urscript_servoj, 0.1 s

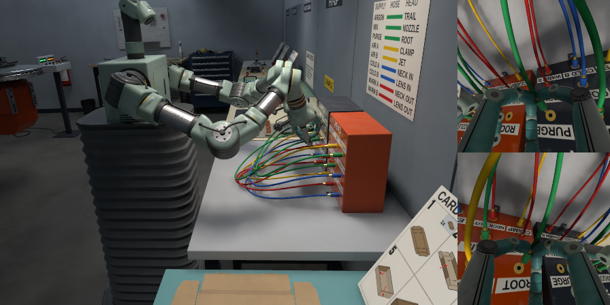R joints 64 22 -39 85 96 -122 1, 647 -139 162, 34 25 -91, 10 95 30, 4, tips 0 -14 134, 5 4 131, -5 8 131. L joints 70 2 -49 73 86 -117 10, 643 -46 163, 34 -24 -91, -9 95 -29, 3, tips 0 14 134, 5 -3 131, -5 -7 131. Torso joints 394. Camera 464 -1284 553, -8 93 -35, 100 7 -5
servoj([1.1224, 0.3847, -0.6868, 1.4748, 1.6786, -2.1249, 0.0185]) # right
rq_move(248) # right
set_thumb([0.000, -0.014, 0.134]) # right
set_index([0.005, 0.004, 0.131]) # right
set_middle([-0.005, 0.008, 0.131]) # right
servoj([1.2218, 0.0290, -0.8603, 1.2781, 1.4940, -2.0339, 0.1674]) # left
rq_move(249) # left
set_thumb([0.000, 0.014, 0.134]) # left
set_index([0.005, -0.003, 0.131]) # left
set_middle([-0.005, -0.007, 0.131]) # left
set_torso([0.394])

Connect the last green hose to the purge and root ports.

servoj([1.1288, 0.3783, -0.6839, 1.4556, 1.6728, -2.1218, 0.0057]) # right
rq_move(254) # right
set_thumb([0.000, 0.001, 0.124]) # right
set_index([-0.009, -0.005, 0.119]) # right
set_middle([0.007, -0.004, 0.119]) # right
servoj([1.2284, 0.0273, -0.8549, 1.2563, 1.4892, -2.0249, 0.1467]) # left
rq_move(255) # left
set_thumb([0.000, -0.001, 0.123]) # left
set_index([-0.009, 0.005, 0.118]) # left
set_middle([0.008, 0.006, 0.118]) # left
